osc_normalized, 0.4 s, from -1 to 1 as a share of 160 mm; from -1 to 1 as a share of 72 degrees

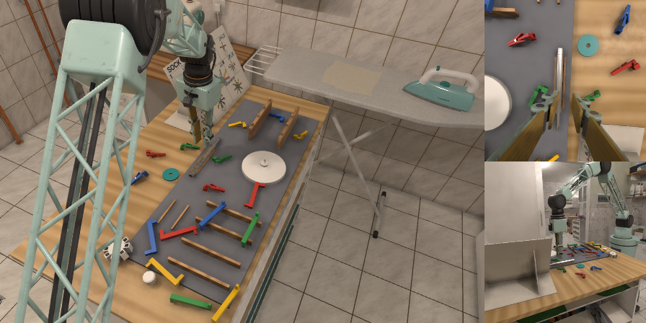R 899 82 932, -1 0 -100, 28 96 0, 29. Base. Camera 70 -247 1726, 68 15 -72, 24 -97 3

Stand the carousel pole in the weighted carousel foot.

[0.028, -0.100, -0.103, 0.009, -0.015, 0.059, 0.67, 0.000, 0.000, 0.000]
